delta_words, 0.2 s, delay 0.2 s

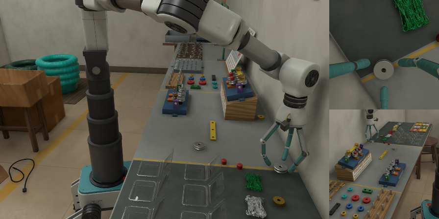R 368 513 698, 0 100 0, -42 0 91, 59, tips 0 -36 200, 31 18 200, -31 18 200. Base. Camera 544, 0 42 91, 100 0 0

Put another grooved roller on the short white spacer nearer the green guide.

R down 18 near 1 close 18t500510500i493495500m509495500 B500500500
